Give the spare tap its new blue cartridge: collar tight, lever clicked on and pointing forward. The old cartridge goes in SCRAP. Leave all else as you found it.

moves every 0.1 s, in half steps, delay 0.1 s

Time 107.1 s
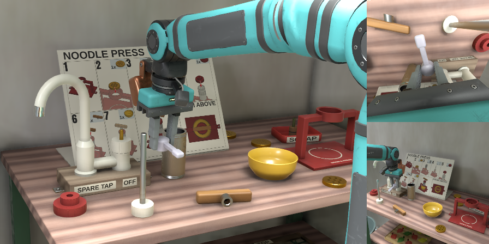C517 R490601541494599509417500444030

R410462553489512495500
R414474547489512495500
R433488537490512494500
R452498523493508496500
R476500510496504498500
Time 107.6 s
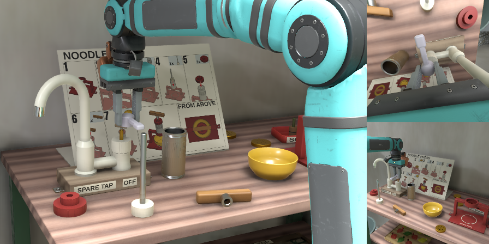C517 R471594552500600501412500453030

R492498502
hold
hold
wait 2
R501504498
R501510498
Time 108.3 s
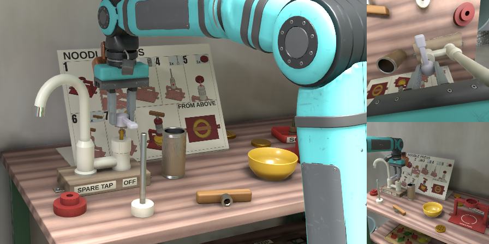C517 R469595553500600500411500454030

R501516498
R501518498
R501520498
R501522498
R501526498
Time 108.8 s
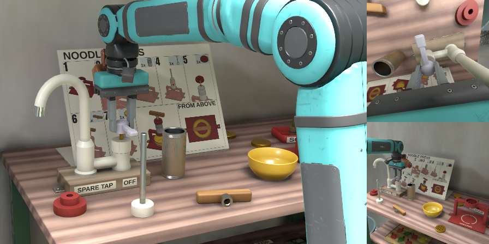C517 R469599553500600500411500454030

R501528498
R501528498
R501532498
R501534498
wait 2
R501518498
